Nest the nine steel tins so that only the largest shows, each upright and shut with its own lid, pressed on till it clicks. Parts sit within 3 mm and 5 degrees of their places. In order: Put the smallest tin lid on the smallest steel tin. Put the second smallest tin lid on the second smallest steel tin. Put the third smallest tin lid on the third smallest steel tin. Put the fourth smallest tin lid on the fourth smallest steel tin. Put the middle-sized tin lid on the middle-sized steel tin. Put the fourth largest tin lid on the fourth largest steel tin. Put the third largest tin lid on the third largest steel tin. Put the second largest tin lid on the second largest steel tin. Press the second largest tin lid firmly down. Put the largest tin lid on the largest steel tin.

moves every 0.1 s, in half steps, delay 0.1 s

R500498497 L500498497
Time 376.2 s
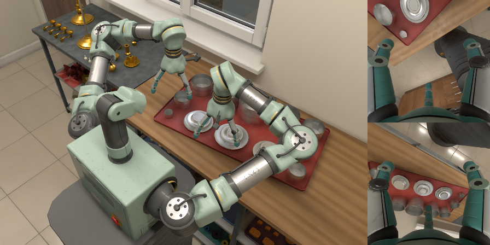C546 R528705437500600500430500571142t500418647i571541647m429541647e574666388 L490698488500600500571500429142t500582647i571459647m429459647e427659512

B500499503
B500497511
B501494523
B501491534
B501487544
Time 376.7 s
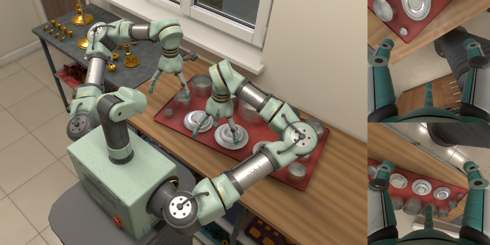C546 R527705440500600500425500567142t500418647i571541647m429541647e576666395 L485698489500600500575500434142t500582647i571459647m429459647e421659509

B502485554
B503483562
B503481569
R499498498 L499498498 B503479574
B503478578
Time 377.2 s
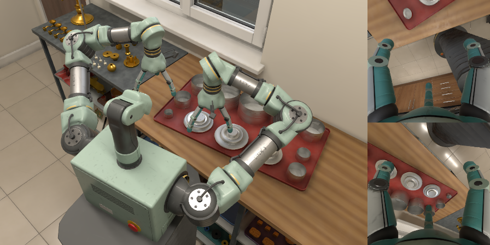C546 R519705451500600500412500547142t500418647i571541647m429541647e577666418 L467698489500600500588500453142t500582647i571459647m429459647e400659494

B503478580
B503478581
B504478579
B503479576
B503480571
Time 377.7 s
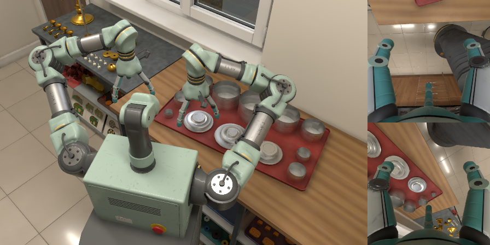C546 R506705462500600500402500520142t500418647i571541647m429541647e571666447 L445698483500600500598500480142t500582647i571459647m429459647e380659468

B503482565
B502484557
B501487548
B501490538
B501493528
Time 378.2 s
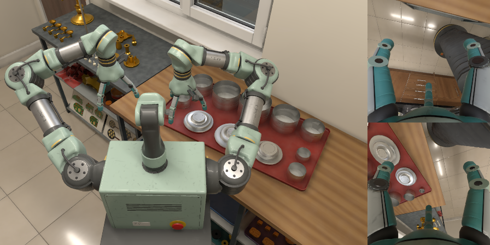C546 R496705467500600500400500500142t500418647i571541647m429541647e562666466 L432698476500600500600500500142t500582647i571459647m429459647e370659448

B501495516
hold
hold
hold
hold
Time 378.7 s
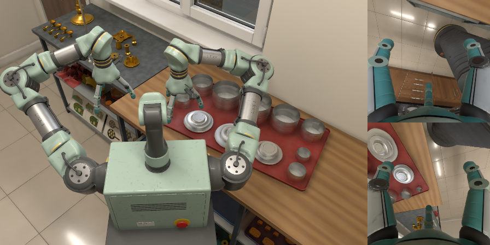C546 R494705468500600500400500497142t500418647i571541647m429541647e561666468 L430698475500600500600500503142t500582647i571459647m429459647e370659445

hold
E486500
E459501
E424501
E395501
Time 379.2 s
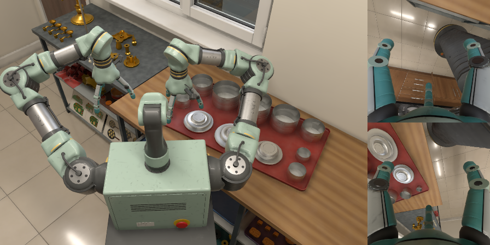C546 R494705468500600500400500497142t500418647i571541647m429541647e561666468 L430698475500600500600500503142t500582647i571459647m429459647e370659445

E378501
E379502
E397502
E430501
hold
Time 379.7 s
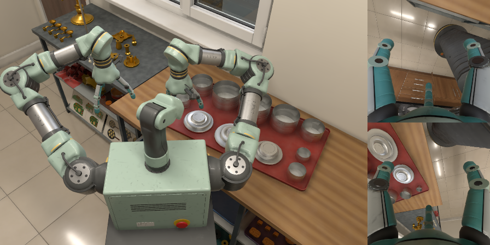C546 R494705468500600500400500497142t500418647i571541647m429541647e561666468 L430698475500600500600500503142t500582647i571459647m429459647e370659445

hold
hold
hold
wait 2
R503490497t500502500i499499500m501499500
R504484499t500510500i492495500m508495500
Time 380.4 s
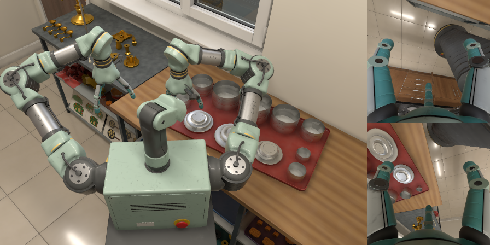C546 R494705468500600500400500497142t500418647i571541647m429541647e561666468 L430698475500600500600500503142t500582647i571459647m429459647e370659445

R515486503t500512500i490494500m510494500
R526498507t500511500i491495500m509495500
R541516513t500507499i491495499m509495499
R550530516t500506500i491495500m509495500
R558542520t500505500i491495500m509495500
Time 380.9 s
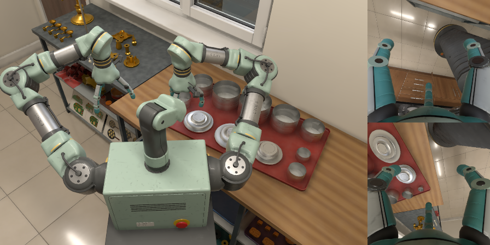C546 R498704469500600500400500497120t500432647i559534647m441534647e565666467 L430698475500600500600500503142t500582647i571459647m429459647e370659445

R563548521500502500500t500506500i490494500m510494500
R565552522t500507500i490494500m510494500
R563554521t500508500i490494500m510494500
R562554522t500508500i490494500m510494500
R563554521t500508500i490494500m510494500
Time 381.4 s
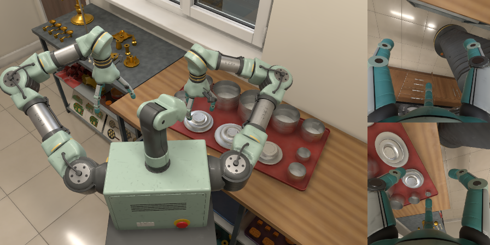C546 R513717475500600499400500498089t500443647i543525647m457525647e581676461 L430698475500600500600500503142t500582647i571459647m429459647e370659445

R563554521t500508500i491495500m509495500
R562554519t500508500i495498500m505498500
R562554522t500511500i497498500m503498500
R562554522502502499500t500502500i496498499m504498499
R562554522t500509498i486492496m514492496
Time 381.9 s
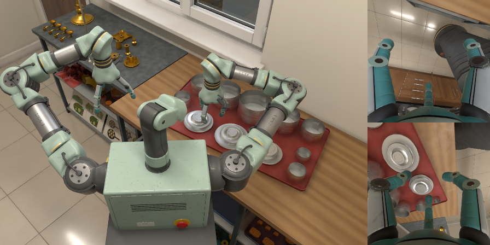C546 R528730480500600500400500498065t500456647i534520647m466520647e593684454 L430698475500600500600500503142t500582647i571459647m429459647e370659445

R560554520t500505500i499500500m501500500
R560554520500502500500t500510499i491495498m509495498
R560556520t500501501i507504502m493504502
R559556522
R558556520
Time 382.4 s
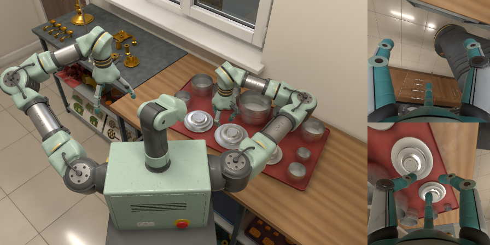C546 R542743485500600499400500500051t500464646i528516646m472516646e601691447 L431698475500600500600500503142t500582647i571459647m429459647e370659445

R554554518
R545550515
R532540510
R518530506
R508516501
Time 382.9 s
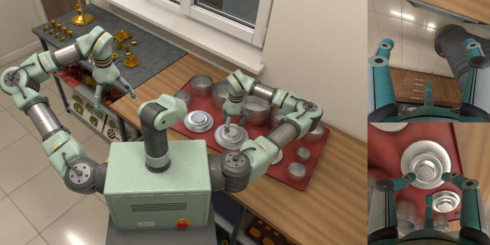C546 R552755489500600499400500499060t500462647i533519647m467519647e605696443 L431698475500600500600500503142t500582647i571459647m429459647e370659445

hold
hold
hold
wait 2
R496494498
hold
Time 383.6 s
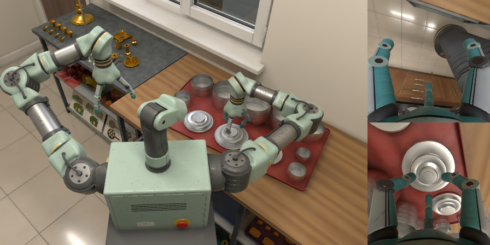C546 R553756490500600500400500500060t500462647i533519647m467519647e605697442 L431698475500600500600500503142t500582647i571459647m429459647e370659445

hold
hold
R502510496
R505524493
R505536493
R502536496
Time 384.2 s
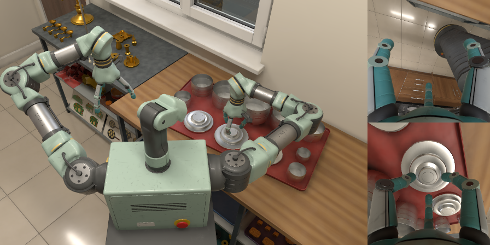C546 R553759489500600500400500500060t500462647i533519647m467519647e605698442 L431698475500600500600500503142t500582647i571459647m429459647e370659445

R499530498
R499524498
R499514498
hold
hold
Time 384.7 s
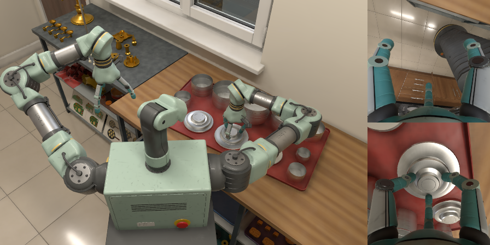C546 R553765489500600500400500500060t500462647i533519647m467519647e605701442 L431698475500600500600500503142t500582647i571459647m429459647e370659445

hold
Rt500504500i496498500m504498500
Rt500505500i495497500m505497500
Rt500505500
Rt500505500i495497500m505497500
Rt500505500i495497500m505497500
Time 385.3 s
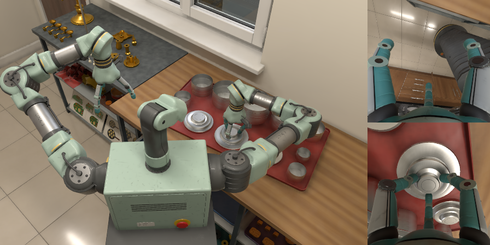C546 R553765489500600500400500500049t500467647i528516647m472516647e605701442 L431698475500600500600500503142t500582647i571459647m429459647e370659445

Rt500505500
Rt500504499i495497498m505497498
Rt500514495i483490492m517490492
Rt500522490i472484485m528484485
Rt500525488i469482482m531482482
R499496498t500524489i470483483m530483483
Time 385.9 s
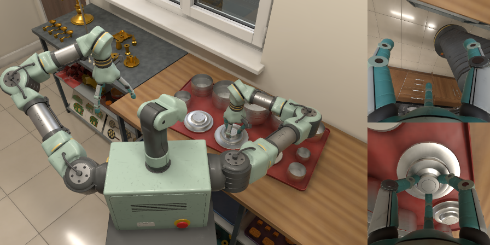C546 R553765489500600500400500500043t500471646i526515646m474515646e605701442 L431698475500600500600500503142t500582647i571459647m429459647e370659445

R494484499
R485474504
R461466516
R434468530
R409474543
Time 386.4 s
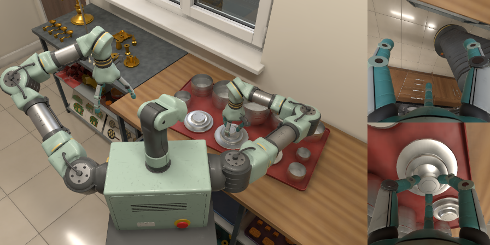C546 R549761491500600500400500500042t500472646i525515646m475515646e601699447 L431698475500600500600500503142t500582647i571459647m429459647e370659445

R396480549
R388486550
R388486550503502500500
R388488550
R390488551
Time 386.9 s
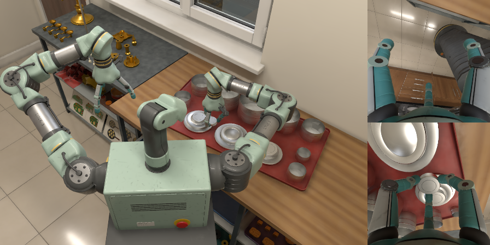C546 R526758503500600500400500500042t500472646i525515646m475515646e581699463 L430698475500600500600500503142t500582647i571459647m429459647e370659445

R390490551
R390490551
R390490551
R390490551
R393494549
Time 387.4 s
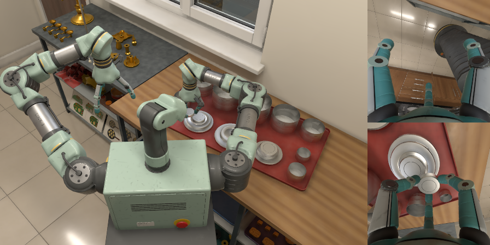C546 R501756515500600500400500500042t500472646i525515646m475515646e554697474 L430698475500600500600500503142t500582647i571459647m429459647e370659445

R400500545
R421508536
R443512526
R472510513
R490504503
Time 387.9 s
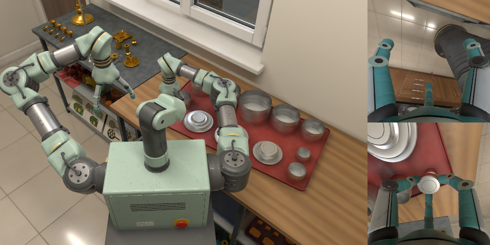C546 R481757524500600500400500500042t500472646i525515646m475515646e533697476 L430698475500600500600500503142t500582647i571459647m429459647e370659445

hold
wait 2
Ri469483483m531483483
hold
R505498496
hold
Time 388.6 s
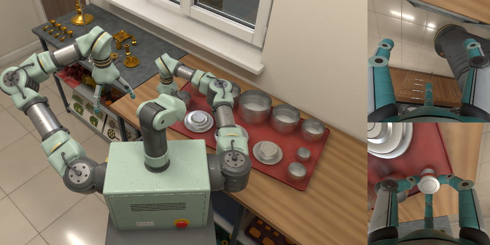C546 R481758525500600500400500500042t500472646i525515646m475515646e533698476 L430698475500600500600500503142t500582647i571459647m429459647e370659445

hold
hold
R503510497498500501500
R503522495
R503528495498500501500
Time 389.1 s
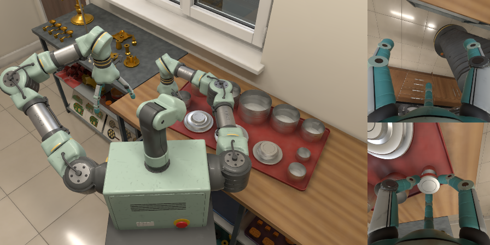C546 R481760525500600500400500500042t500472646i525515646m475515646e533699476 L430698475500600500600500503142t500582647i571459647m429459647e370659445

R502522496
R503518497
R502516496
R503516497
R502516499
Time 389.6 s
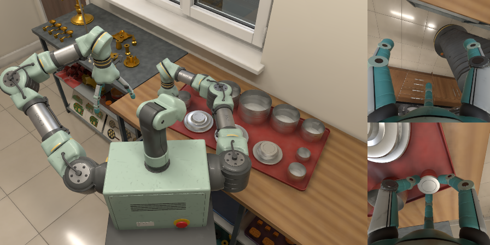C546 R481765524500600499400500500042t500472646i525515646m475515646e533702476 L430698475500600500600500503142t500582647i571459647m429459647e370659445

R502518499
R502518496
R502518496
R502520496
Rt500522491i469484483m531484483
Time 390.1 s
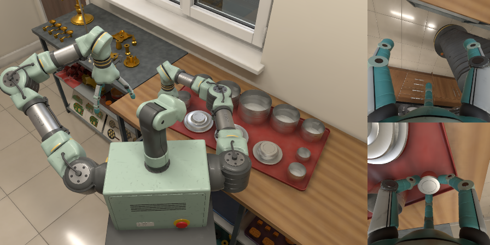C546 R481768524499600500400499501042t500472645i525515646m475515646e532704476 L430698474500600500600500503142t500582647i571459647m429459647e370659445

hold
hold
R503506497t500523490i470482483m530482483
R503496497
R505482496
R508464494500502500500
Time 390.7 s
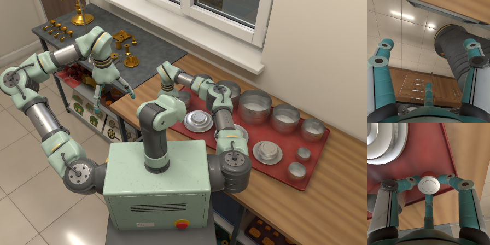C546 R481768525499600500400499500042t500472646i525515646m475515646e532704476 L430698475500600500600500503142t500582647i571459647m429459647e370659446

R527440486500506500500
R551428474500510500500
R582436461500512500500
R601454453498514501500
R613474449498518501500
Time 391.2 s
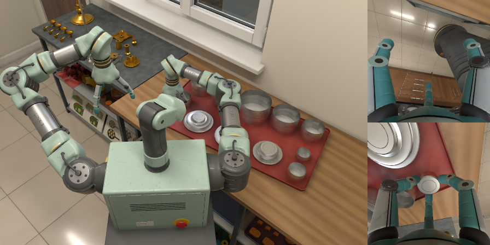C546 R491756520500600500400500506042t500472646i525515646m475515646e549697475 L430698474500600500600500503142t500582647i571459647m429459647e370659445

R615486448498518501500
R616492446500518500500
R616494446500518500500
R616494446499518498500
R616496446497516500500
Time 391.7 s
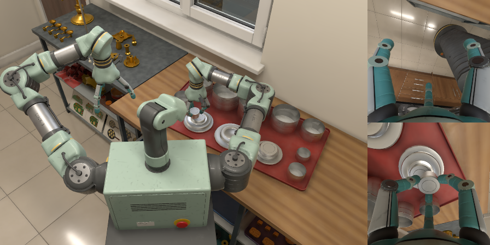C546 R517753508499600501402499521042t500472646i525515646m475515646e577697465 L430698475500600500600500503142t500582647i571459647m429459647e370659445

R615494448497516500500
R615496448500518500500
R613494446500518500500
R613494446500518500500
R613494446499518498500
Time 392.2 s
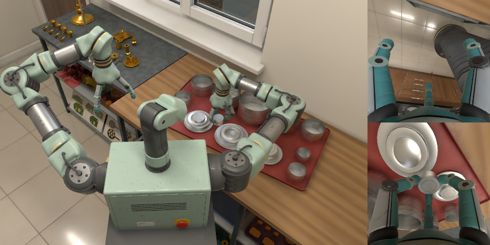C546 R543753497499600500406499534042t500472646i525515646m475515646e599697449 L431698475500600500600500503142t500582647i571459647m429459647e370659445

R615496448499518498500
R615496448499516498500
R615494448500516500500
R613494446500516500500
R613494446500518500500
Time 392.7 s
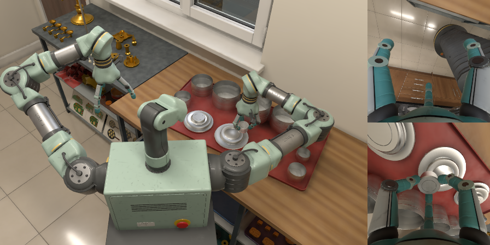C546 R570752485499600500411499546042t500472646i525515646m475515646e615696427 L431698475500600500600500503142t500582647i571459647m429459647e370659445

R613494446499518498500
R613494449499518498500
R613494449500518500500
R612494447500518500500
R613494446500518500500
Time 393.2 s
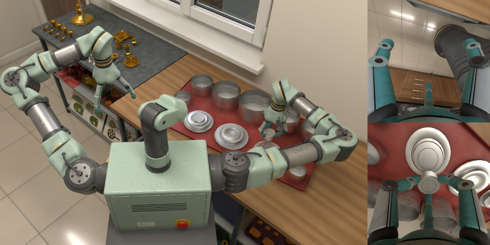C546 R596752473499600500419499558042t500472646i525515646m475515646e623694406 L431698475500600500600500503142t500582647i571459647m429459647e370659446

R612494447499516498500
R610498449499516498500
R604502451499516498500
R584510460502514499500
R558514470502510499500
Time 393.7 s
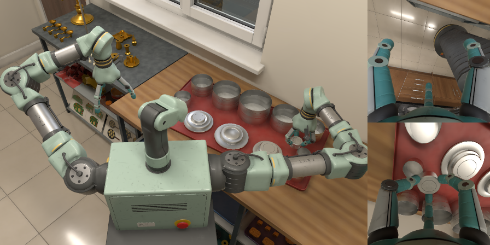C546 R619752463499600500426499567042t500472646i525515646m475515646e625692393 L431698475500600500600500503142t500582647i571459647m429459647e370659445

R530512483
R512504493499502498500
hold
hold
hold
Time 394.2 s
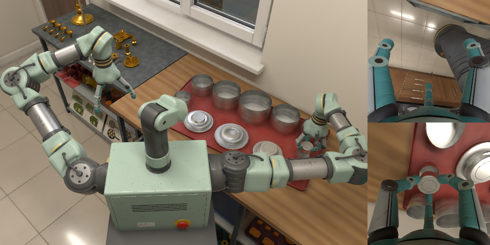C546 R627754459499600500429500571042t500472646i525515646m475515646e626692389 L431698475500600500600500503142t500582647i571459647m429459647e370659445

hold
hold
R496496498
R494496499
Ri470484483m530483483
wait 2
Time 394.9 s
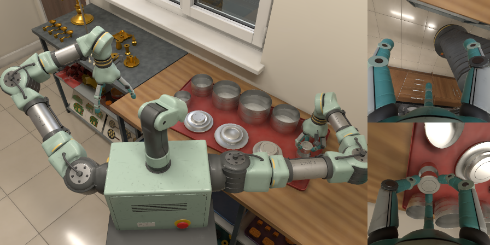C546 R626754460499600500429500571042t500472646i525515646m475515646e625692389 L431698475500600500600500503142t500582647i571459647m429459647e370659445

R499512498
R499528498
R499534498
R499528498
R499522498
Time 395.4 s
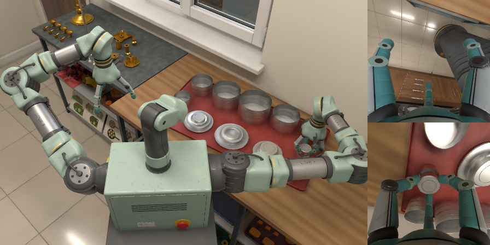C546 R627760460499600500429500571042t500472646i525515646m475515646e625692390 L431698475500600500600500503142t500582647i571459647m429459647e370659445

R497520497
R497512497
hold
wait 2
R499498498t500512496i484491494m517491494
R500498497t500501500i499500500m501500500
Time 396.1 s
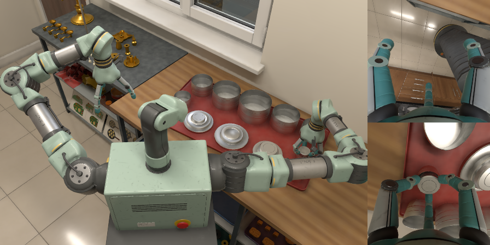C546 R626763460499600500429500571042t500472646i525515646m475515646e625692390 L431698475500600500600500503142t500582647i571459647m429459647e370659445

Rt500499500i501501500m499501500
Rt500497500i502501500m498501500
Rt500496499i503501499m498501499
R497494500t500492500i507503500m494503500
R491482502t500488500i511506500m489506500
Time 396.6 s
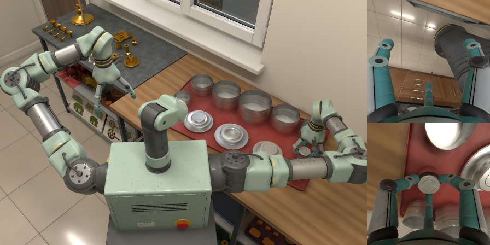C546 R627763459499600500429500571049t500468646i528517646m472517646e625692390 L431698475500600500600500503142t500582647i571459647m429459647e370659445

R478470508
R448466522t500493500
R420470535
R397478548t500498501
R388484553
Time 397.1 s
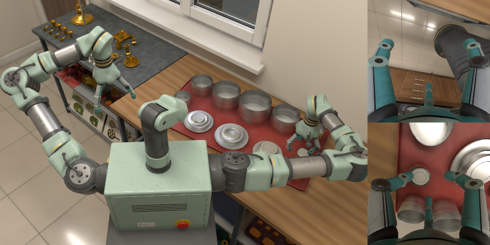C546 R617758464499600500429500571073t500456646i538523646m462523647e625693396 L431698475500600500600500503142t500582647i571459647m429459647e370659445

R382488555e486510584
R381490553e481506590
R382490552
R384490554
R384490554
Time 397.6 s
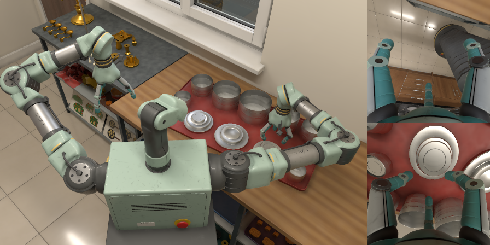C546 R591756477500600500429500571074t500455647i539523646m461523647e620695416 L431698475500600500600500503142t500582647i571459647m429459647e370659446

R382490555
R381492553
R381492553
R381492553
R382490555
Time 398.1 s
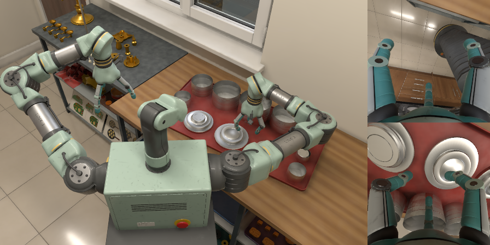C546 R564755490500600499429500571074t500455647i539523646m461523647e608698438 L431698475500600500600500503142t500582647i571459647m429459647e370659446

R384490554
R384490554
R384492554e408498583
R384492554e401498578
R385496552e399498572
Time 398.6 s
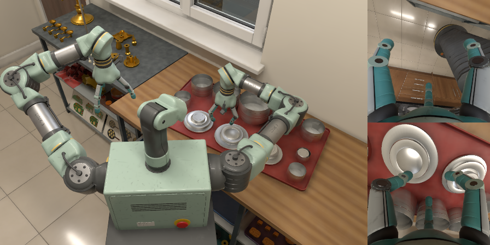C546 R538753503500600499429500571074t500455647i539523646m461523647e589698458 L431698475500600500600500503142t500582647i571459647m429459647e369658446

R390502549
R412510538
R437510528
R467510514503502500500
hold
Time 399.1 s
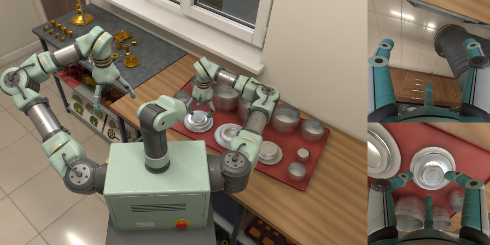C546 R518755513500600499429500571074t500455647i539523646m461523647e572699468 L430698475500600500600500503142t500582647i571459647m429459647e370659445

hold
hold
hold
hold
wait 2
R503498497
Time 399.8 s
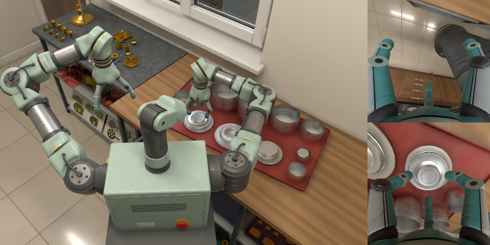C546 R517756513500600500430500571074t500455647i539523646m461523647e572699468 L430698475500600500600500503142t500582647i571459647m429459647e370659445

hold
hold
hold
R500512497
R499524498
R499536498
